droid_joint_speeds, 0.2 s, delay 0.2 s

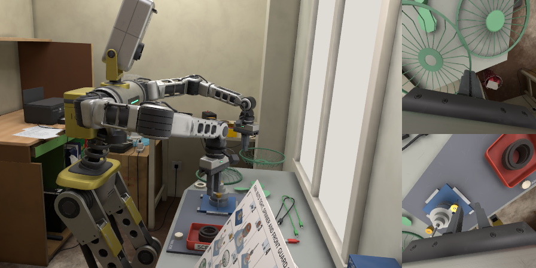R joints 96 36 -106 103 -89 76 93, 433 -133 105, 0 0 -100, -45 -89 0, 28. L joints 98 52 -110 76 -82 78 -103, 518 356 119, 1 1 -100, -82 58 0, 2. Torso joints 389. Base. Camera 544 -1234 579, -14 96 -25, 99 16 4

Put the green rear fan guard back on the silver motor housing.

[0.16, 0.31, -0.16, 0.27, 0.02, -0.02, -2.09, 0.75, 0.33, -0.16, -0.07, 0.70, 0.13, 0.07, 0.81, 1.00, -0.021, 0.000, 0.000, 0.00]
